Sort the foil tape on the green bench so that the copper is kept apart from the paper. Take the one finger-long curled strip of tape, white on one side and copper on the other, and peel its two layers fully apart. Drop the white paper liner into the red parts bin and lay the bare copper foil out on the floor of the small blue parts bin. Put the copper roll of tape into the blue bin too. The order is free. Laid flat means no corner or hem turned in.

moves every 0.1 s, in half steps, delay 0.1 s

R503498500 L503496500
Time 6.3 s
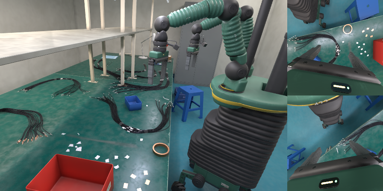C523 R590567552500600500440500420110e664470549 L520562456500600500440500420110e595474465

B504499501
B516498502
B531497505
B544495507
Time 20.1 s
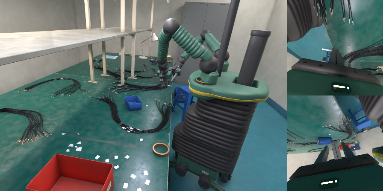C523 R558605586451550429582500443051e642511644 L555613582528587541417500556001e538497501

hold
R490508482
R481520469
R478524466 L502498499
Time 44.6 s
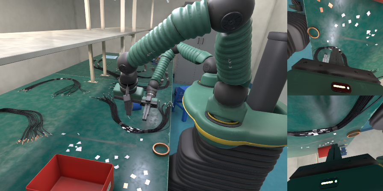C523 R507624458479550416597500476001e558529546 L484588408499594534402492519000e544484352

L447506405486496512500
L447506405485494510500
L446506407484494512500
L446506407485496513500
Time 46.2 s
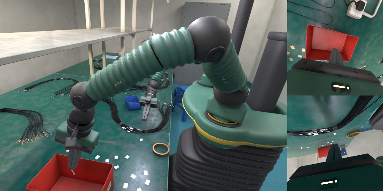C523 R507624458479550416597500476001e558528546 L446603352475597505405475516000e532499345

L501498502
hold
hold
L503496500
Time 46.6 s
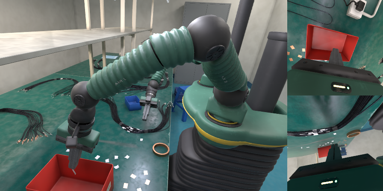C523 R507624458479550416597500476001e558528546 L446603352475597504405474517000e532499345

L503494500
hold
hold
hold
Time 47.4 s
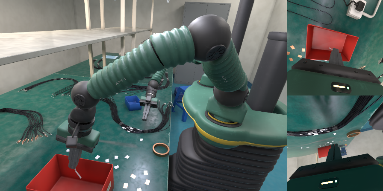C523 R507624458479550416597500476001e558528546 L446603352475597504405474516000e532498345

hold
hold
hold
hold
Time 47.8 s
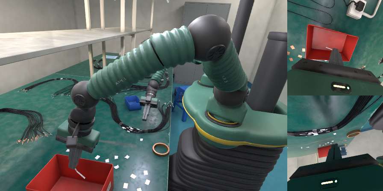C523 R507624458479550416597500476001e558528546 L446603352475597504405474516000e532498345

hold
hold
hold
hold
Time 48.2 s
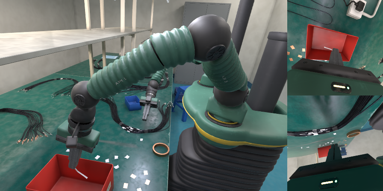C523 R507624458479550416597500476001e558528546 L446603352475597504405474516000e532498345

hold
hold
hold
hold
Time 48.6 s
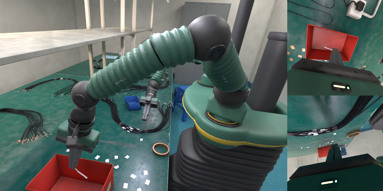C523 R507624458479550416597500476001e558528546 L446603352475597504405474516000e532498345

hold
hold
hold
hold
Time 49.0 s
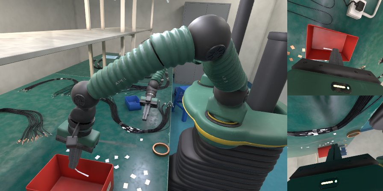C523 R507624458479550416597500476001e558528546 L446603352475597504405474516000e532498345

hold
hold
hold
hold
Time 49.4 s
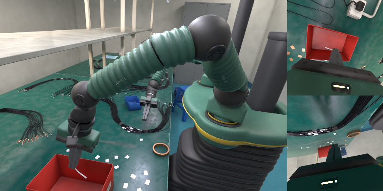C523 R507624458479550416597500476001e558528546 L446603352475597504405474516000e532498345

hold
hold
hold
hold
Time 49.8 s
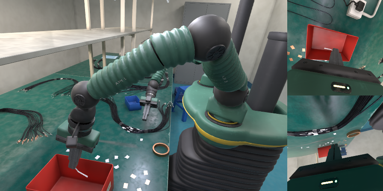C523 R507624458479550416597500476001e558528546 L446603352475597504405474516000e532498345

hold
hold
hold
hold
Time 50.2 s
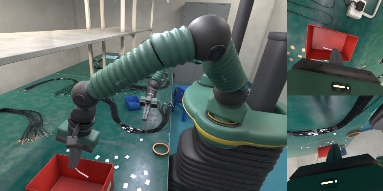C523 R507624458479550416597500476001e558528546 L446603352475597504405474516000e532498345

hold
hold
hold
hold
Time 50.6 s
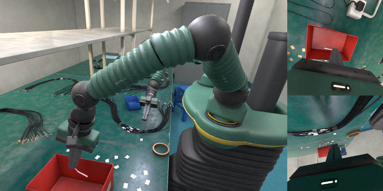C523 R507624458479550416597500476001e558528546 L446603352475597504405474516000e532498345

hold
hold
hold
hold
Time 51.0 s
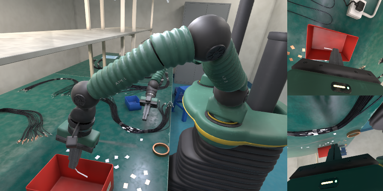C523 R507624458479550416597500476001e558528546 L446603352475597504405474516000e532498345

hold
hold
L503530500
L503564500
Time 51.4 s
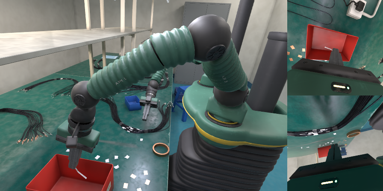C523 R507624458479550416597500476001e558528546 L446605352474597504405474517000e531499345

L503580500e473546487
L502578499e474546488
L502578499
L503572500501500502540
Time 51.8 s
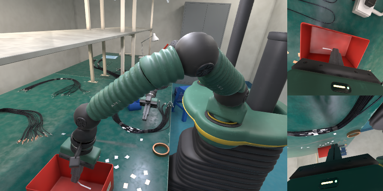C523 R507624458479550416597500476001e558528546 L446621352475597504405474516000e527507343

L503544503500500500540
L501512502498500501540
L503496500498500501532
hold
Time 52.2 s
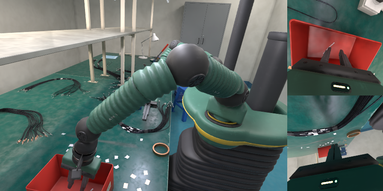C523 R507624458479550416597500476001e558528546 L446629352475597504405474517047e523512342

hold
L501496502
hold
hold
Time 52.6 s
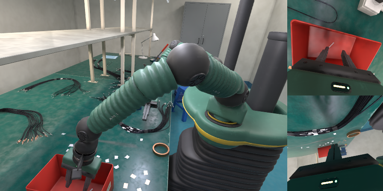C523 R507624458479550416597500476001e558528546 L446629352475597504405474517051e523512343

hold
L510452499
L518408500
L527388503502500499500
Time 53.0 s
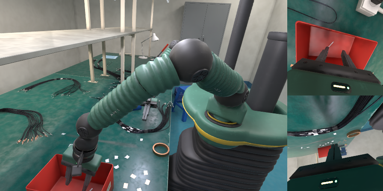C523 R507625458479550416597500476001e558528546 L447620352474597504405474517051e527506343

L530392514503500497500
L538412538506502495500
L549434566509504492500
L556458586512504490500
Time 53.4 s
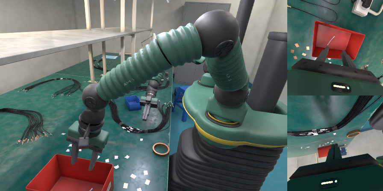C523 R507624458479550416597500476001e558529546 L454603357476597507404475517051e535496344

L560474597516504488500
L559482599516504488500
L559486602515504487500
L559486602515504487500
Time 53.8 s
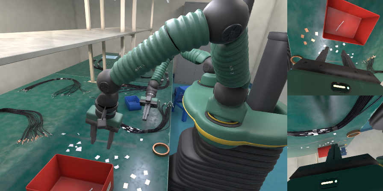C523 R507624458479550416597500476001e558529546 L467598379485597518403482517051e540488349

L559484602516504488500e504494505
L561484601516506488500
L559484599516506488500
L559484599516504488500
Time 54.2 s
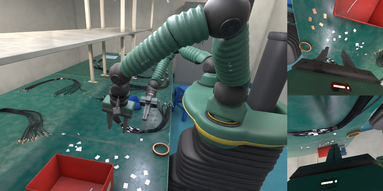C523 R507624458479550416597500476001e558528546 L479596400493596529403488519051e541486351

L559484602515504487500
L559484602515504487500
L559484599516504488500
L558484598516504488500
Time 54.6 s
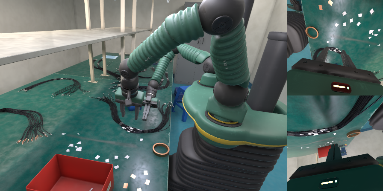C523 R507624458479550416597500476001e558528546 L491593422502592539402494520051e540485355

L558488598515506490500
L555502598513504491500
L548520593513504491500
L537550579
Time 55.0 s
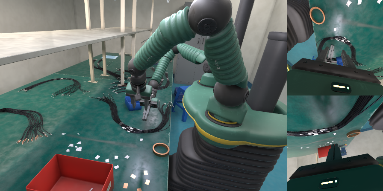C523 R507624458479550416597500476001e558528546 L502594442510588547403499523051e533488360

L523570560
L512550532
L504518510
hold
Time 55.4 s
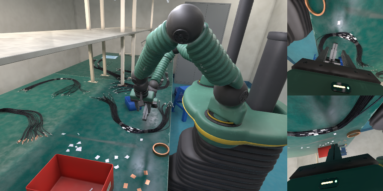C523 R507625459479550416597500476001e558528546 L505604451511587548403500524051e525492366

L503496497
hold
hold
L501504502
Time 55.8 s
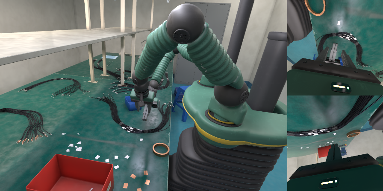C523 R507624459479550416597500476001e558528546 L505604451511587548403499524051e525492366

L502514506
L504522510
L504524510
L502516506
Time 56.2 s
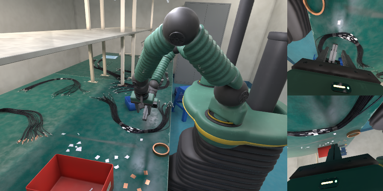C523 R507624459479550416597500476001e558528546 L505609453511587548403499524051e521495369

hold
L502498499
L502498499500500500460
L502498499500500500460
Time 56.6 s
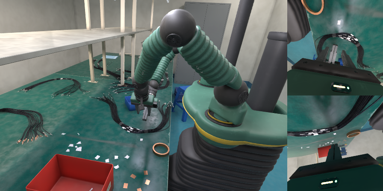C523 R507624459479550416597500476001e558528546 L505610453511587548403499524048e521495369

L502498499500500500461
hold
hold
hold
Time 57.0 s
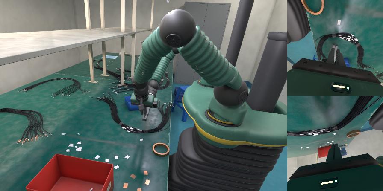C523 R507624459479550416597500476001e558528546 L505610453511587548403499524008e521495369

L502496499
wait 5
L500498500
hold
L500498497
hold
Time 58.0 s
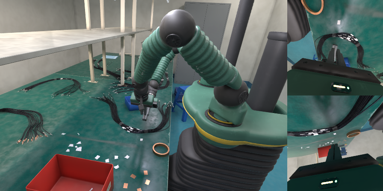C523 R507624459479550416597500476001e558528546 L505610453511587548403499524008e521495369

hold
L503498500500500500497
hold
hold
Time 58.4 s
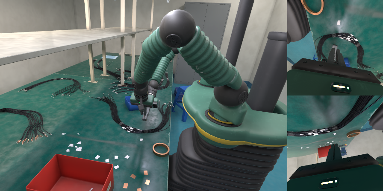C523 R507624459479550416597500476001e558528546 L505610453511587548403500524002e521495369

hold
hold
L502496499500500500496
hold
hold
